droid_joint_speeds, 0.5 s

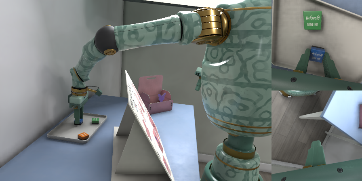R joints 67 49 -83 88 114 -72 49, 477 -219 81, -2 42 -91, -3 91 42, 0. L joints 76 65 -108 67 111 -62 72, 442 543 27, 3 3 -100, -79 61 0, 31. Torso joints 379. Base. Camera -517 836 467, 82 -50 -29, -51 -86 5

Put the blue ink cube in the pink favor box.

[0.00, 0.00, 0.00, -0.01, 0.00, 0.00, 0.00, 1.00, 0.30, 0.11, -0.03, 0.50, -0.12, -0.38, 0.29, 0.78, 0.000, 0.000, 0.000, 0.000]
